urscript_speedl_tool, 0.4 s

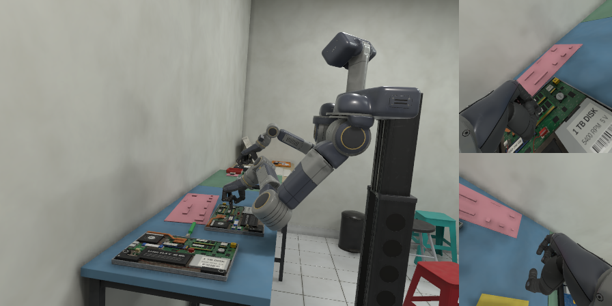R 108 253 1573, 0 100 0, -93 0 37, 20, tips 17 23 107, 17 71 108, 7 44 74, -10 40 66, -21 40 59. L 31 361 1263, -8 98 17, 90 14 -41, 0, tips 21 -44 80, 17 -47 124, 6 -43 74, -10 -41 66, -22 -39 60. Base. Camera 404, 1 11 99, 100 -7 0

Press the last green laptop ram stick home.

speedl(in_tool([0.001, -0.001, -0.001, 0.00, 0.00, 0.00]), a=5) # right
rq_move(203) # right
set_thumb([0.000, 0.000, 0.000]) # right
set_index([0.000, 0.000, 0.000]) # right
set_middle([0.000, 0.000, 0.000]) # right
set_ring([0.000, 0.000, 0.000]) # right
set_little([0.000, 0.000, 0.000]) # right
speedl(in_tool([-0.007, 0.008, 0.049, 0.00, 0.00, 0.00]), a=5) # left
rq_move(255) # left
set_thumb([0.000, 0.000, 0.000]) # left
set_index([0.000, 0.000, 0.000]) # left
set_middle([0.000, 0.000, 0.000]) # left
set_ring([0.000, 0.000, 0.000]) # left
set_little([0.000, 0.000, 0.000]) # left
set_base([0.000, 0.000, 0.000])
